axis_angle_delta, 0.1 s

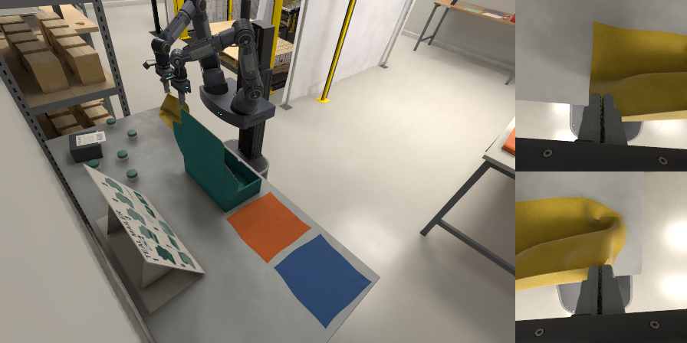R 428 -81 135, 0 0 -100, 0 -100 0, 2. L 434 87 139, 0 -1 -100, 0 -100 1, 1. Base. Camera 1037 1215 885, -53 -49 -69, -74 67 10

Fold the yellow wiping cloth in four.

right position: -0.4 -0.2 -0.7; rotation: -0.90 0.10 -0.42 0.3; gripper: 0.0
left position: -0.5 0.1 -0.6; rotation: 0.88 0.38 -0.30 0.3; gripper: 0.0
base: 0.0 0.0 0.0
